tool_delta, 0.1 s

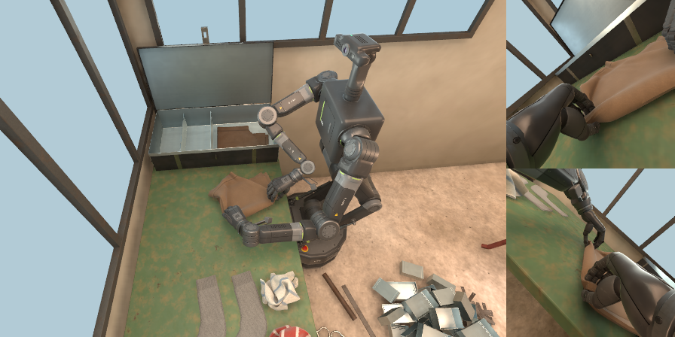R 106 1111 730, -35 92 -17, -84 -39 -38, 19, tips 15 28 125, 21 62 126, 4 62 126, -12 62 122, -28 63 109. L -86 1110 633, -21 91 36, 47 42 -78, 19, tips 15 -27 125, 21 -60 126, 4 -61 126, -13 -60 122, -28 -62 109. Base. Camera 1933, 0 77 64, 100 0 0

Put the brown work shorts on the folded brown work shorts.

R499503503498499500489t500505500i500492499m500493499r500495500l500495500 L501497504502500501481t500494500i500508500m500506500r500506499l500505500 B500500500
